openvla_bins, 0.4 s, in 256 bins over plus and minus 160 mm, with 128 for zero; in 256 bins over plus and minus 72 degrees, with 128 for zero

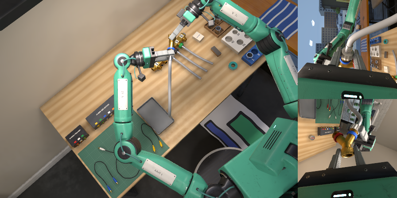R 101 -268 1134, -63 71 32, -13 30 -94, 33. L 92 -188 1126, 98 -16 12, -6 29 96, 33. Camera 2332, -11 -35 -93

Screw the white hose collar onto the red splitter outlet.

128 128 128 128 128 128 0 128 130 127 119 191 108 58
